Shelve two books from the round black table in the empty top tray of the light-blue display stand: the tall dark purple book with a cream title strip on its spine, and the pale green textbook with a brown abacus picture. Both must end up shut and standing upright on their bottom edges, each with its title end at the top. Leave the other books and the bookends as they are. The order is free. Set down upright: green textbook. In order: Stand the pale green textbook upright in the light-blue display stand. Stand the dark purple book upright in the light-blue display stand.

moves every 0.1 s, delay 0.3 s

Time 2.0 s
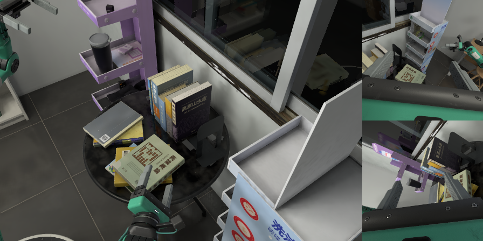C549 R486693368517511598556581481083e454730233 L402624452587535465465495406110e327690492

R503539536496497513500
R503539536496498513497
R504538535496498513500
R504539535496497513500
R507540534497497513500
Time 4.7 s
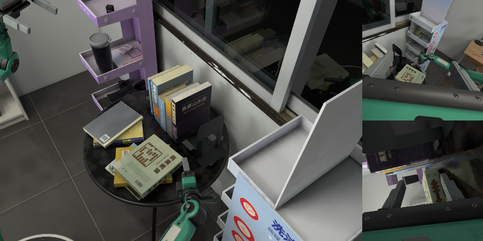C549 R504760419488517598502598483069e453761292 L401624452587534465465495406110e327690492

R494503516504494501500
R489501513502493500500
R488499511501493500500
R487499511500492500500
R487499511500492500500
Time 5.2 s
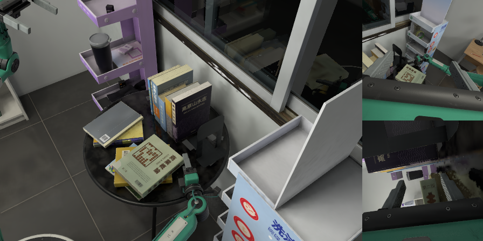C549 R503764428479507598501600493069e451761307 L402624453587535465465495406110e327690492

R488499511500493500500
R488499511500493500500
R488498510501492500500
R489499509501493500500
R490499508500494500500
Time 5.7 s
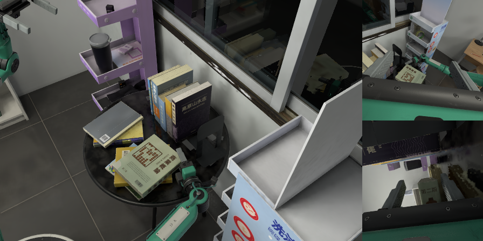C549 R497764435466506594502600494069e452758315 L401624453587534465465495406110e327690492

R494499504
hold
hold
R500499498500500500460
R499499499500500500460
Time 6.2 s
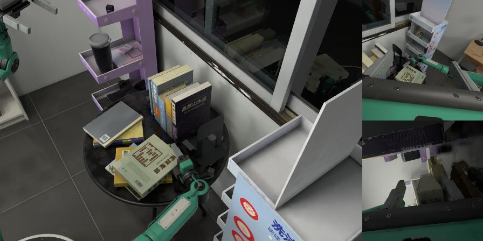C549 R492764440455505589502600495069e453753323 L401624453587534465465495406110e327690492

R499499499500500500460
R499496499501500500463 L499499498
hold
hold
hold
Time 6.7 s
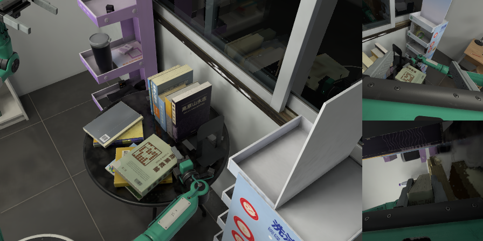C549 R492765440455505589502600495032e452753323 L402624453587535465465495406110e327690492

hold
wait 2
R499496499
hold
R499497499499500501500
hold
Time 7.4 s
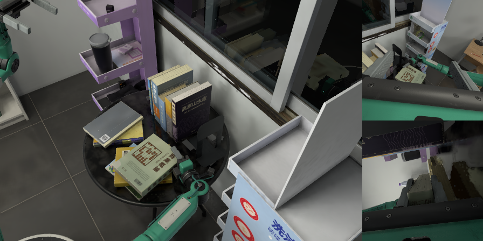C549 R492764440455505589503600496032e452753323 L401624453587534465465495406110e327690492

hold
R499491495503501499500
R500483491506503496500
R500476487509504493500
R499470485512505491500
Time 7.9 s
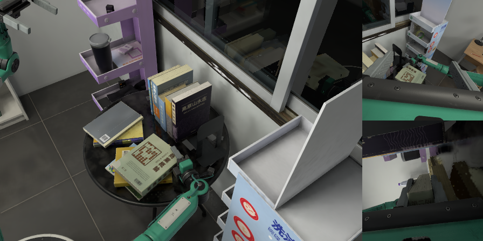C549 R492764440455505589504600496032e453753323 L401624453587534465465495406110e327690492

R499468483513506490500
R498467482513506489500e490515484
R496468480512507489500e488516484
R494468478511508489500
R492469477510508488500
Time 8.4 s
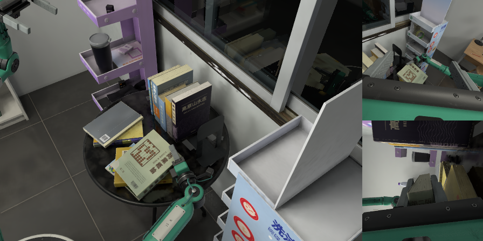C549 R491750433464494593523596514032e450760313 L401624453587534465465495406110e327690492

R490470476509508488500
R488471476508509489500
R486471476508509489500
R484472477507509489500
R481474478507509489500
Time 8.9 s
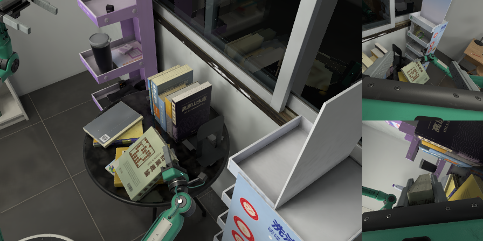C549 R488735422477485596550583525032e443769301 L401624453587534465465495407110e327690492

R479475479506509489500
R479474479506509488500e485510484
R484470480506510488500
R491464482505511489500
R502457485504511490500
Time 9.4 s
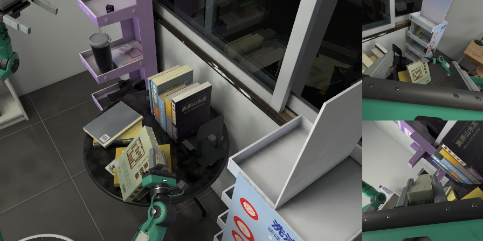C549 R478722410491479597575563521032e437774288 L401624453587534465465495407110e327690492

R512451487503510490500
R521449490502510492500e524483508
R525448492502510493500e524483515
R526448493502510493500e523482518
R526448493501510494500
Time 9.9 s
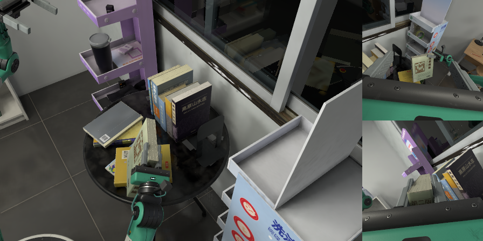C549 R479701402505475597591542506032e441771282 L402624452587535465465495406110e327690492

R527448493501510494500
R528449493502510493500
R528449494502510493500
R528450494502510494500
R528449493502509494500
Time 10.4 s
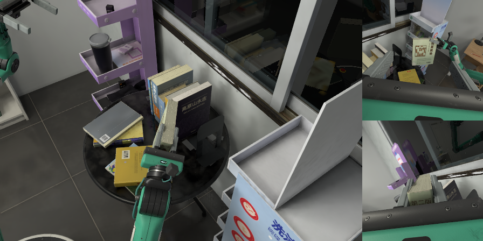C549 R494675398519475595595528488032e455759290 L402624452587535465465495406110e327690492

R529449493502509493500
R529450493501509493500
R530451494501509494500
R530451494502508494500
R530451494502508493500
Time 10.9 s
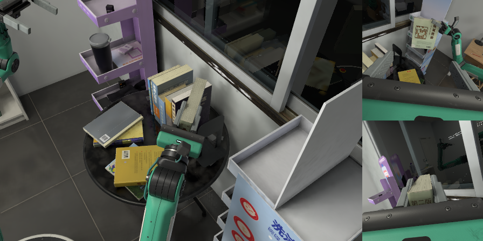C549 R510649395532472590595515471032e467743298 L402624452587535465465495406110e327690492

R529452494501508494500
R527455494501508494500
R521464495501507495500
R514475496501504497500
R507486497501502499500
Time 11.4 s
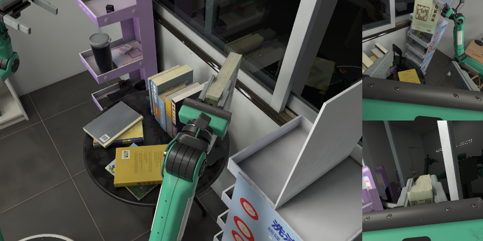C549 R527624393542468585590504457032e476722304 L402624452587535465465495406110e327690492

R501493498
hold
R498496499502500498500
hold
R499497499502500498500
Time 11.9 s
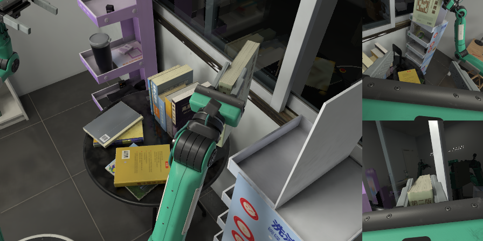C549 R532616391546468583588501452032e478713306 L402624452587535465465495406110e327690492

R498497499
hold
R498496499502500499500
hold
R504497495502502499500
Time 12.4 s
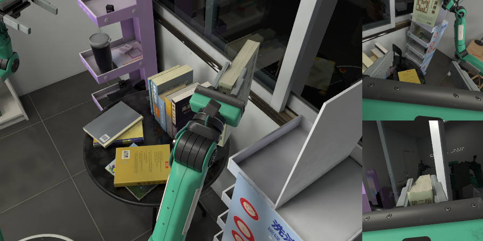C549 R532616392545467583588500452032e478713306 L402624452587535465465495406110e327690492

R514496488502506499500
R526496480502511499500
R537495473502515499500
R543495469501518499500
R545495466502519500500
R541499468502518500500 L498499499
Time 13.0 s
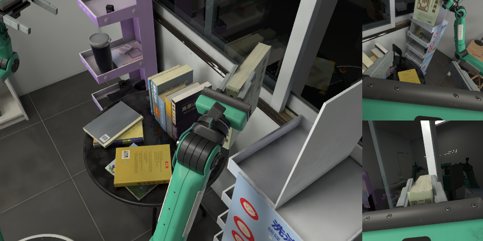C549 R539616387553466578583500444032e478713305 L402624452587535465465495406110e327690492

R535507472502515500500
R524517480502511500500
R512526490
R503529496502502499500
R499525498
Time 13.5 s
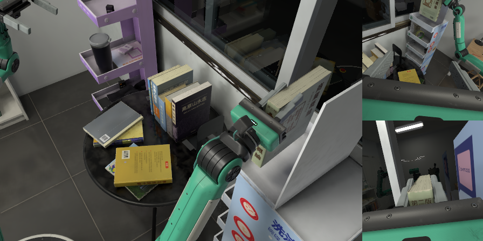C549 R562618371575466557560500420032e478712306 L402624452587535465465495406110e327690492

R497515500
R498504500
hold
R498495499
hold
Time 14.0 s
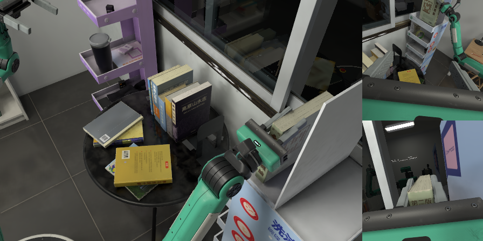C549 R566632368578466552556501417032e475723305 L402624452587535465465495406110e327690492

hold
R498496499500500498500
R497496500
R497496499501500498500
hold
hold
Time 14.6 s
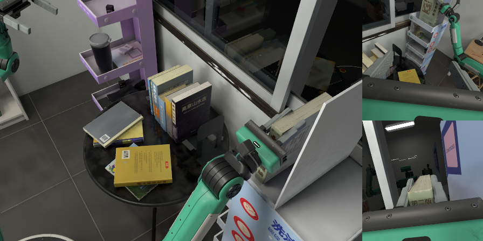C549 R566633368578467552556501417032e475723304 L402624452587535465465495406110e327690492

hold
R498497499
R498500499
R498502499
R498502500
R498501500
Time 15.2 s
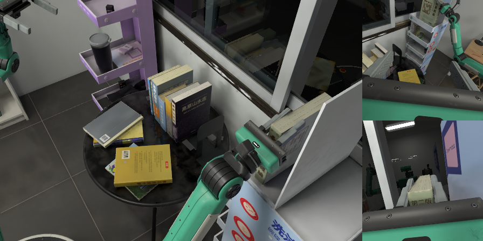C549 R565633368578466552556500417032e475724304 L402624452587535465465495406110e327690492

R498502499
R498502499
R499502499
R499497499
hold
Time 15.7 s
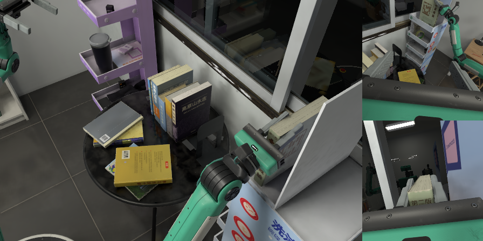C549 R565636368578466552556500417032e474726304 L402624452587535465465495406110e327690492

R499497499
hold
hold
hold
R498497499501500498530
R498499499500500500500
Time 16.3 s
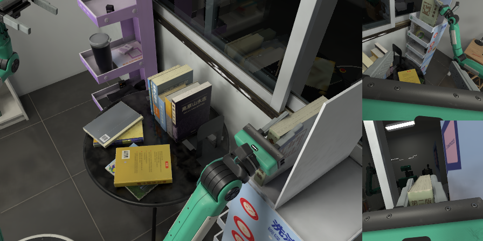C549 R565636368578466552556500417032e474726304 L402624452587535465465495406110e327690492

hold
hold
hold
R496497496499500501500
R488492491498500502500
R480488486497500504500
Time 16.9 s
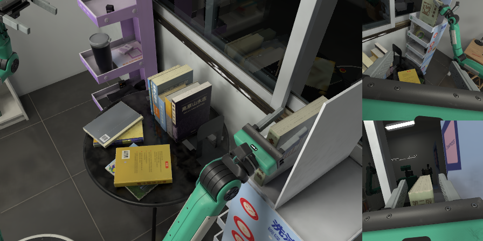C549 R565636368578467552556500417062e474726304 L401624452587534465465495406110e327690492

R475486483496500506500
R471485484495500507500
R468487486495500508500
R471490490495500507500
R477493493496500505500
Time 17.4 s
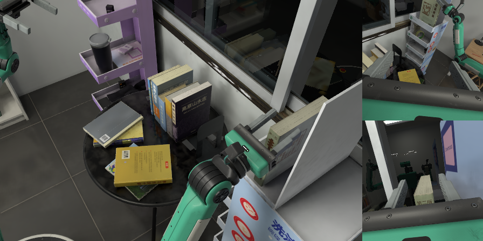C549 R557632363580473554556500417062e475725301 L401624452587535465465495406110e327690492

R486496496498500503500
hold
hold
hold
hold
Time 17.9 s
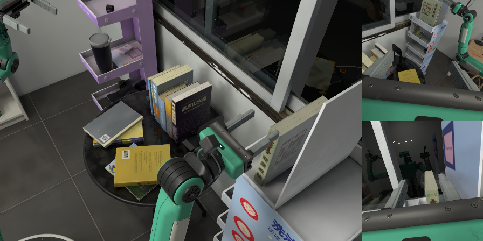C549 R544628359582486555555500417062e477720298 L401624452587534465465495406110e327690492

hold
hold
R500500499
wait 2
R498499500500500501500
R493502509499499502500
R487506521497499503500
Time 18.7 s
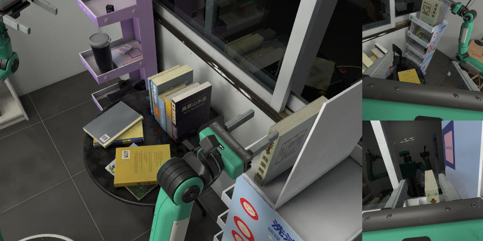C549 R545628359582486555556500417062e477720298 L401624452587535465465495406110e327690492

R481510533495500505500
R476512542495500507500
R474515545494499508500e497494526
R474518546494499508500e500490514
R476519545494499507500e503484506
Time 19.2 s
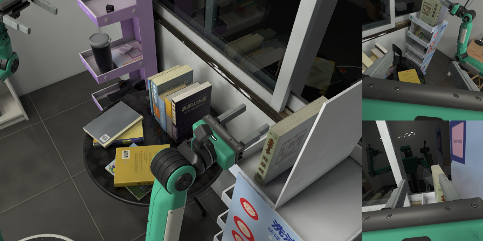C549 R540631367582492556556499417062e477719303 L401624452587535465465495406110e327690492

R477521544494499507500e503483506
R477522544495499508500e501484512
R477523544495499508500e499486516
R478525544495499507500e497488520
R480526543495500507500e495491522
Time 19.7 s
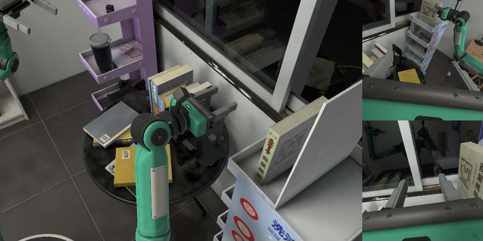C549 R527641393582510557557498418062e477713311 L401624452587535465465495406110e327690492

R480528543495500507500e494492523
R481529542495499506500e497485516
R482531540496499506500e499480511
R483532539496500506500e499475510
R484534539496500506500e497474514
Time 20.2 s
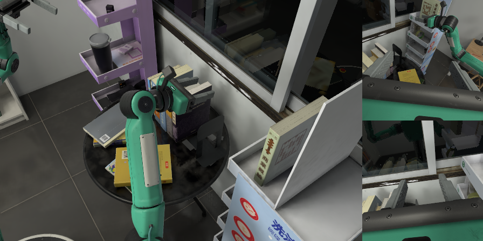C549 R516655418579526555558499418062e476706322 L401624453587534465465495406110e327690492

R486534539497500506500e495475516
R487536538497500506500e493477519
R487537537497500506500e490479522 Le501501501
R488537536497500506500e486491527
R488536536497500505500e483497532 Le501501501
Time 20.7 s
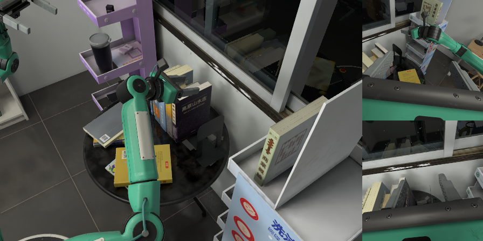C549 R508673441576538553558499418062e474694329 L401624453587534465465495406110e327690492

R488537536497500505500e480499533
R488533534497500505500e478502533
R491526526498500504500
R493517517499499503500
R496509507
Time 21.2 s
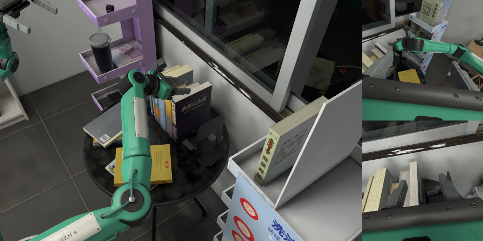C549 R502694462572549549557500418062e467688343 L401624453587534465465495406110e327690492

hold
hold
hold
R505507503
R511516506500501500500
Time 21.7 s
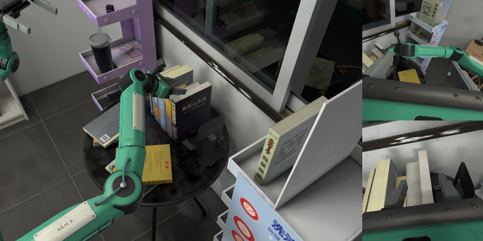C549 R499703470569553548557500418062e461690352 L401624453587534465465495406110e327690492

R515523508e491503511
R515524509e490502513
R514519507e490505512
R510516506e490506510
R508513504e491505510
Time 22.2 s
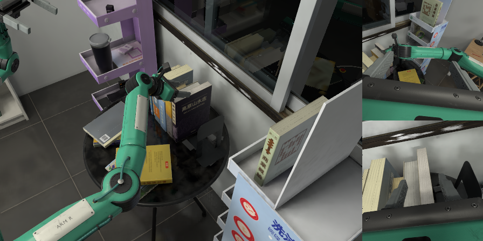C549 R504710474570553548556500417062e459691354 L401624453587534465465495406110e327690492

R507510503e491507509
R504505501
R501502499
hold
R499498498501500500460
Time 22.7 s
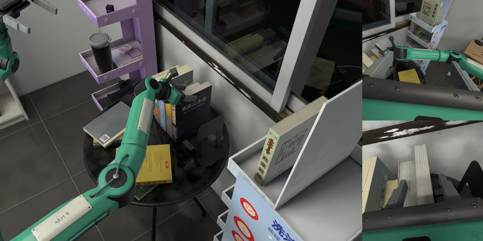C549 R509719477570553548556500417062e455693359 L401624453587534465465495406110e327690492

R499498498501500500460
R500499498500500500460
R500499498500500500460
hold
hold
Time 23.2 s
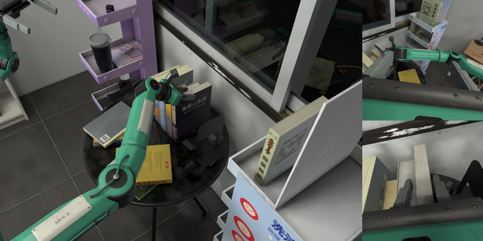C549 R509719477570553548557500417030e455694359 L401624453587534465465495406110e327690492

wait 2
R500487497
R501473495
R502454492
R500442489
R501438488
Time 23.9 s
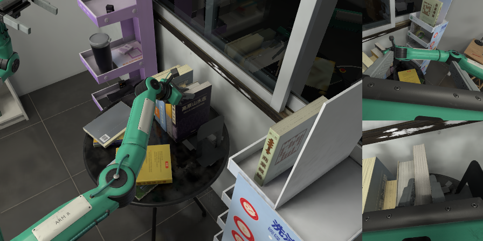C549 R510717477569554547556500417028e455694359 L402624453587535465465494406110e327690492

R502440489
R505442487
R506442484
R508444479501501498500
R510447475
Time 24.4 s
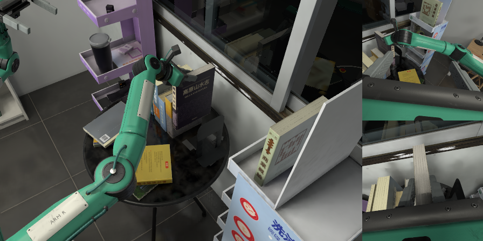C549 R511689472569555547557500418028e456680356 L401624453587534465465495406110e327690492

R513451470
R515455466502501498500
R518458462
R519461460501501499500
R519463458501501499500
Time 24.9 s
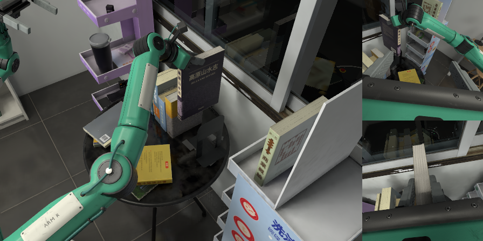C549 R517662460570555547556500417028e459666350 L401624453587534465465495407110e327690492

R519464459501502498500
R520464459
R519464459
R519464458502501499500
R520463457
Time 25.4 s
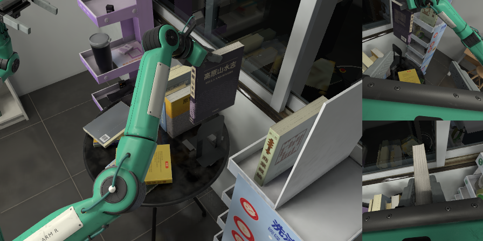C549 R528643439571554545554499416028e465658336 L401624453587535465465495406110e327690492

R519463458501502499500
R518464459
R518465460
R517466462501501498500
R513473469
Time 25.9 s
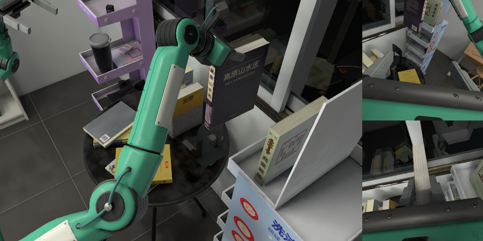C549 R539626417572555543552500414028e467650324 L402624453587535465465495406110e327690492

R508480479501501499500
R504489489
R499494496
hold
hold
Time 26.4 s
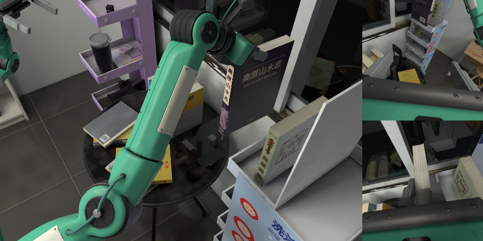C549 R546613401573554542550500414028e465642319 L402624452587535465465495406110e327690492

R498496498501500498500
hold
R502497494
R508497486501499499500
R516496475501498499500
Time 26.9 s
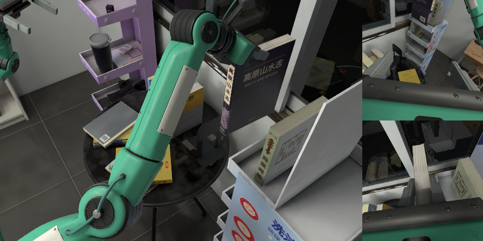C549 R547613401573553543550500414028e465642318 L402624453587535465465495406110e327690492

R524496465501497499500
R526498463501497499500
R524504466501497499500
R516514476500498499500
R508523486500499499500
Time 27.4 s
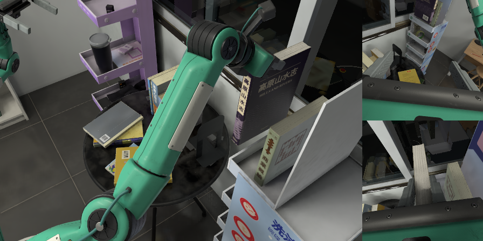C549 R555613390572553545553500415028e467643313 L402624453587535465465495406110e327690492

R501526495
R499522497
R497513498
R497504499
hold
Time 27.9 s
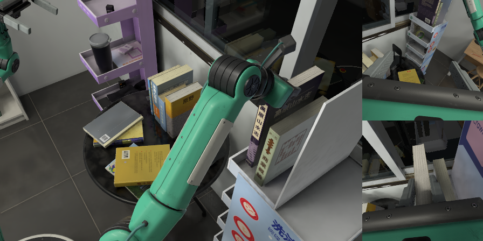C549 R562624382571553547556500417028e473652302 L402624452587535465465495406110e327690492

R497496499
hold
R498497499
R498500499
R498502499
R498502498
